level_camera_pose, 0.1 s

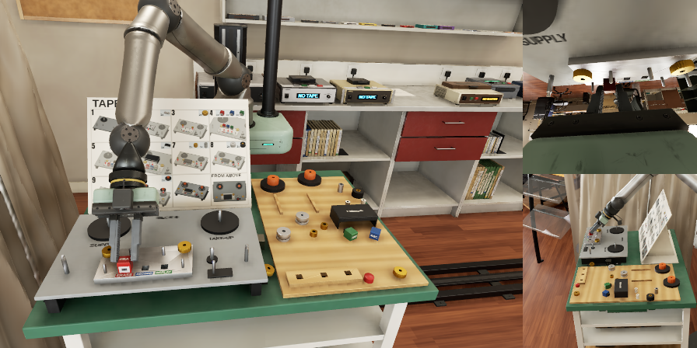R -225 422 482, 11 71 -70, 99 0 16, 23. Base. Camera 509, 2 45 89, 100 -5 0
R444606371511571430599500516023 B500500500

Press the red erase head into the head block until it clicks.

R444601372511571430599500516023
